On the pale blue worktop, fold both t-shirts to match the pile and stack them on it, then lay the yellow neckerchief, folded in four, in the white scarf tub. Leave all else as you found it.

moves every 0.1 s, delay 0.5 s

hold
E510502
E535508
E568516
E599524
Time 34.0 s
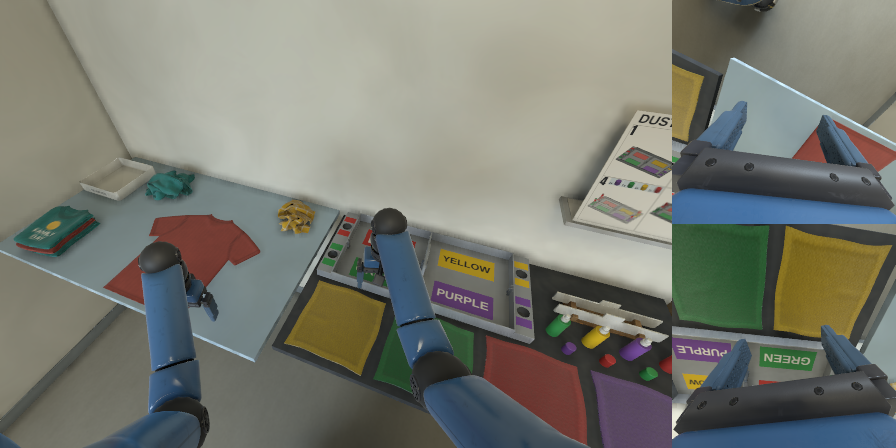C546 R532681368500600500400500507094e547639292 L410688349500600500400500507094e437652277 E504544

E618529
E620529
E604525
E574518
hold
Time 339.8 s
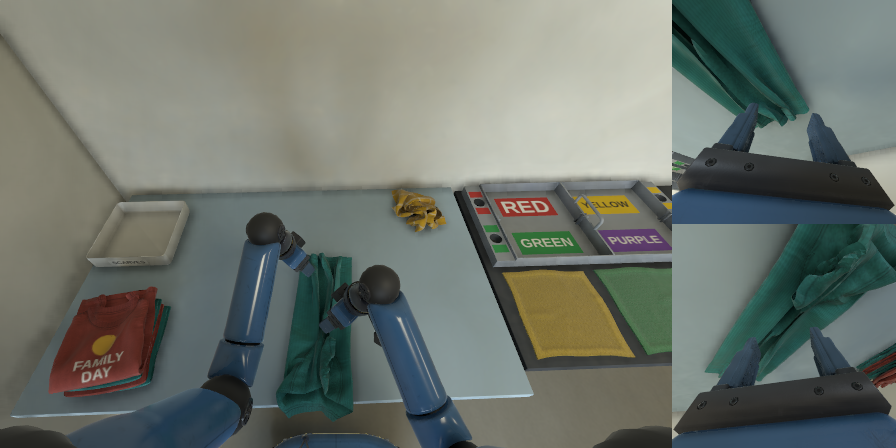C551 R502683325465593513437486424067e552657250 L479680359522595524430498572066e454652271 E500550

R508499515503486497500 L498501491499517501500
R508499516503486497504 L498501491499517501503
R508499515502486497500 L498501491499518501500
R508500515502487498500 L498501491499517501503
R507500514502488498500 L497501491499515500500
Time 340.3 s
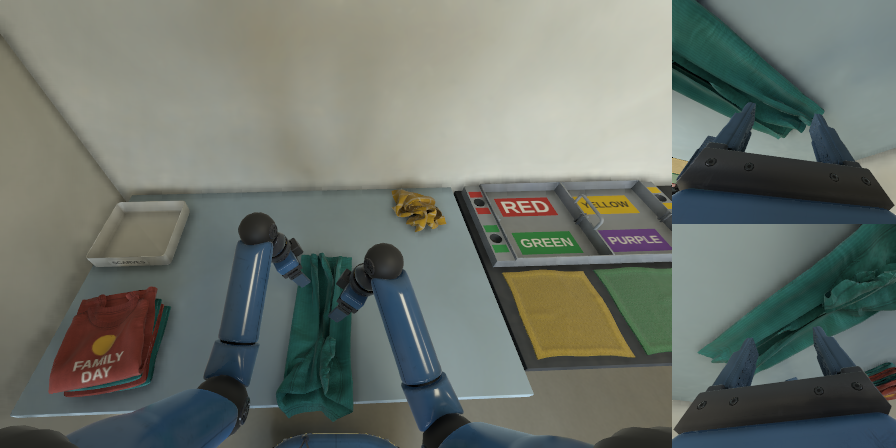C551 R507683333467594506460492409077e550655260 L477681354526595515458498591077e453652271 E500550

R505499511502489498503 L497501493499513500500
R504499509502492498500 L498501495499510501500
R504500506501495498500 L499500496500507501500
hold
R500499501500499500500 L500500499500501500500
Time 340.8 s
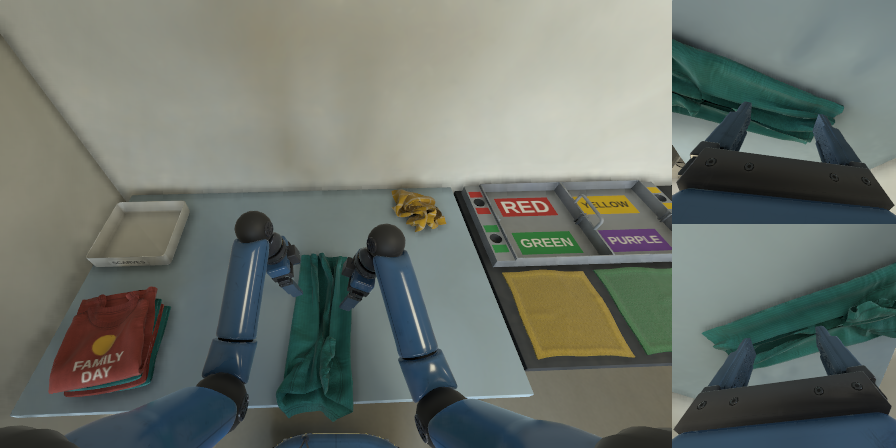C551 R511683342470595502485498401081e549653269 L476682349528596504489499599083e452652272 E500550

hold
hold
R500500499
L500499500
R499503500 L501502500
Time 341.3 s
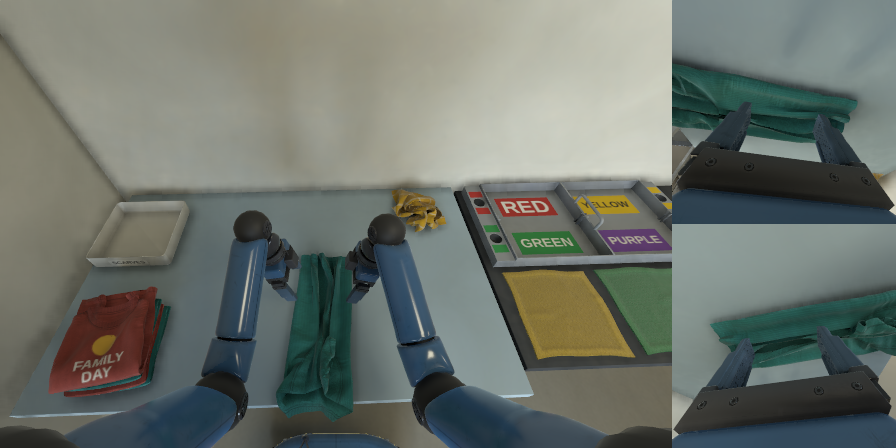C551 R513682345473596501496500400084e548652272 L475682347527596499503500600083e452652272 E500550

R497507502 L503507501
R495513503 L506513503
R493518504 L507518504
R492520505 L508520504
R491520505 L509521504
R492519504 L509519504
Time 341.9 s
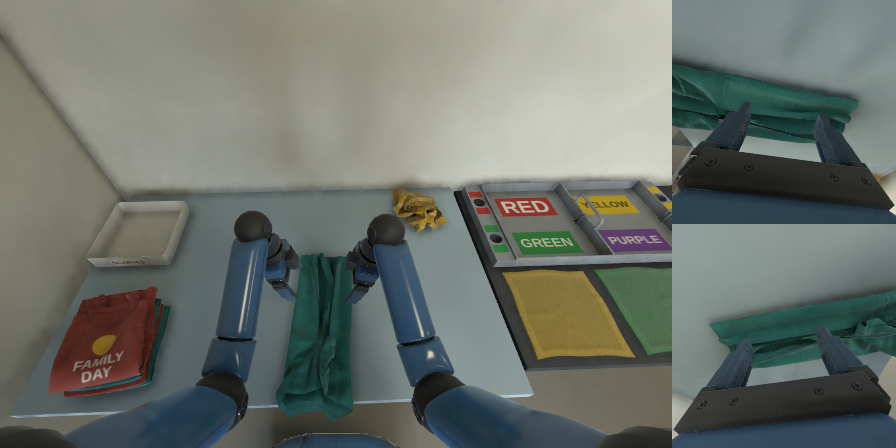C551 R512684346473596501497500400084e548652272 L476684347528596499504500600083e452652272 E500550

R493517504 L507517503
R495514503 L506514502
R496510502 L504510502
R498505502 L502505501
R501502502 L500502500500499500500
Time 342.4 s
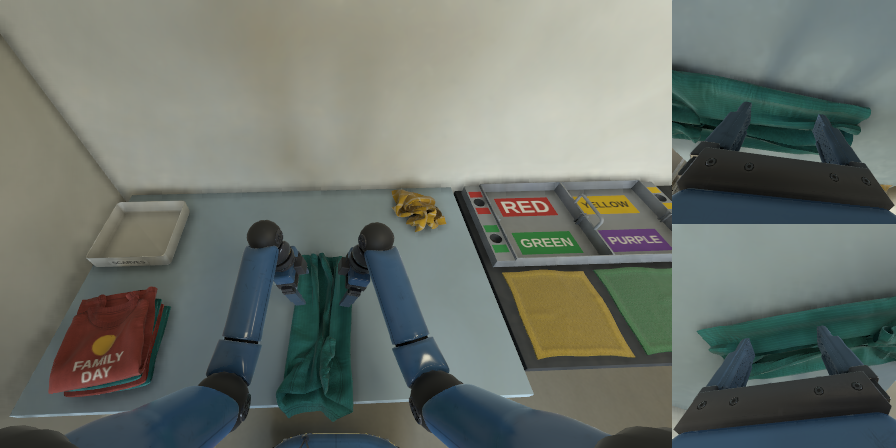C551 R508695348473596500497499400084e547651272 L481695349527596499504500600083e453652272 E500550

R504500502501499500500 L498500500500498500500
R506499502500498500500 L496500500500498500500
R507500502500497500500 L496500500500498500500
R507500502500497500500 L496500500500497500500
R506500502500498500500 L496500500
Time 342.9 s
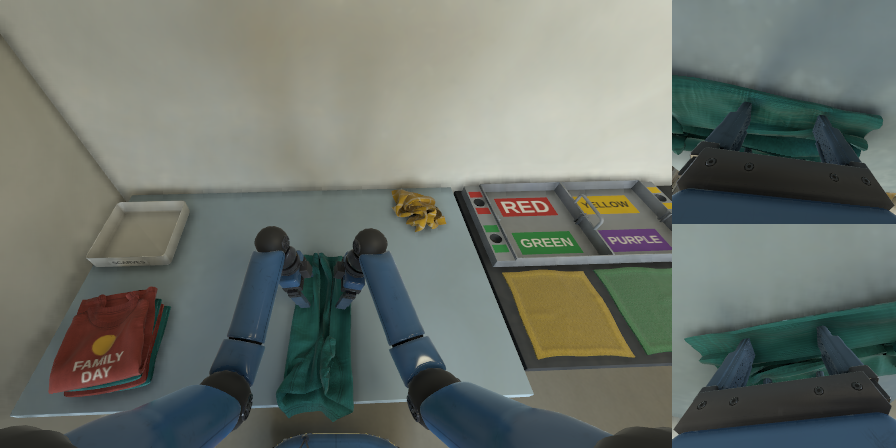C551 R506700350473596500497500400084e546651273 L482700350528596499503500600083e454652272 E500550

R505500502500498500500 L496500500500498500500
R504500502 L496500500
R503500501500499500500 L497500500500499500500
R502500500
R501500500
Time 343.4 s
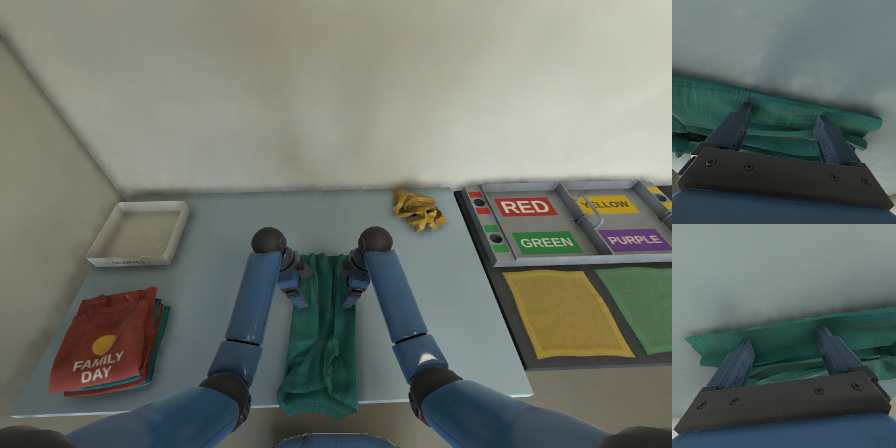C551 R510700351473596499501500400084e547650274 L480700350528596500499500600083e453652271 E500550

hold
hold
hold
hold
hold
